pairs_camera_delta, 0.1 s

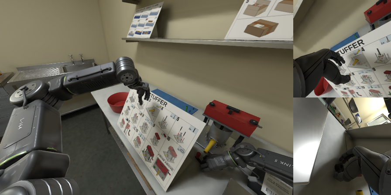R 312 367 520, -9 69 71, -99 1 -14, 37, tips 13 15 104, 20 64 105, 5 64 105, -8 34 55, -18 33 50. L -14 15 507, 0 85 52, -50 45 -74, 36, tips 13 -15 104, 20 -64 106, 5 -64 105, -8 -34 55, -18 -33 50. Base. Head 30 31. Camera 601, 0 -85 -52

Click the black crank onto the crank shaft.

R: position x=+0 y=+0 z=+0 grip=-9 thumb thumb_x=-1 thumb_y=+5 thumb_z=+0 index index_x=+0 index_y=-5 index_z=+0 middle middle_x=+0 middle_y=-5 middle_z=+0 ring ring_x=+0 ring_y=+0 ring_z=+0 little little_x=+0 little_y=+0 little_z=+0 | L: position x=+0 y=+0 z=+0 grip=+1 thumb thumb_x=+0 thumb_y=+0 thumb_z=+0 index index_x=+0 index_y=+0 index_z=+0 middle middle_x=+0 middle_y=+0 middle_z=+0 ring ring_x=+0 ring_y=+0 ring_z=-1 little little_x=+0 little_y=+0 little_z=+0 | base forward=+0 left=+0 turn_left=+0.0 | head pan=-0.1 tilt=+0.0
